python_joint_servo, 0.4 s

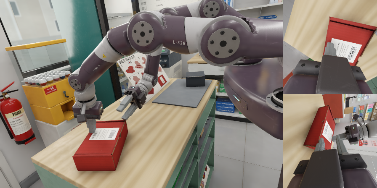R joints 5 50 32 82 -75 -65 -74, 546 -35 109, 42 84 -35, 15 31 94, 40. L joints -11 78 -13 57 12 46 -81, 655 38 84, 18 -18 -97, -98 -10 -16, 0. Torso joints 786. Base. Camera 304 557 432, 23 -90 -37, -97 -19 -14
right.servo_j([0.084, 0.867, 0.565, 1.431, -1.305, -1.127, -1.289])
right.gripper.move(0.040)
left.servo_j([-0.194, 1.366, -0.223, 0.988, 0.206, 0.804, -1.418])
left.gripper.move(0.000)
torso.move(0.786)
base.move(0.000, 0.000, 0.000)

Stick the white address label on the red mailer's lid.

right.servo_j([0.120, 0.743, 0.514, 1.516, -1.453, -0.987, -1.153])
left.servo_j([-0.202, 1.289, -0.186, 1.129, 0.228, 0.703, -1.442])
